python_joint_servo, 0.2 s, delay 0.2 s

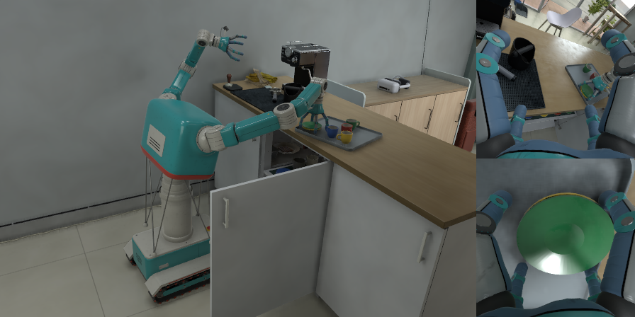R joints 116 59 -78 57 103 -106 -31, 614 -329 873, 0 0 -100, 56 83 0, 115, tips 0 -64 123, 64 0 123, 0 64 123, -64 0 123. L joints 116 68 -28 108 -103 82 30, 491 163 1180, 84 -48 -24, 10 -31 95, 120, tips 0 67 123, 66 0 123, 0 -66 123, -67 0 123. Torso joints 158. Base. Camera -774 -1761 1618, 50 75 -43, 84 -54 3
right.servo_j([2.026, 1.032, -1.357, 0.990, 1.800, -1.851, -0.544])
right.gripper.move(0.115)
right.move_thumb(0.000, -0.064, 0.123)
right.move_index(0.064, 0.000, 0.123)
right.move_middle(0.000, 0.064, 0.123)
right.move_ring(-0.064, 0.000, 0.123)
left.servo_j([2.016, 1.192, -0.484, 1.882, -1.791, 1.433, 0.521])
left.gripper.move(0.120)
left.move_thumb(0.000, 0.067, 0.123)
left.move_index(0.066, 0.000, 0.123)
left.move_middle(0.000, -0.066, 0.123)
left.move_ring(-0.067, 0.000, 0.123)
torso.move(0.158)
base.move(0.000, 0.000, 0.000)

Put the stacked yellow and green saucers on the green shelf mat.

right.servo_j([2.006, 1.037, -1.354, 1.008, 1.797, -1.833, -0.537])
right.move_thumb(0.000, -0.065, 0.123)
right.move_middle(0.000, 0.065, 0.123)
left.servo_j([2.016, 1.191, -0.485, 1.881, -1.792, 1.433, 0.521])
left.move_index(0.067, 0.000, 0.123)
left.move_middle(0.000, -0.067, 0.123)
left.move_ring(-0.066, 0.000, 0.123)
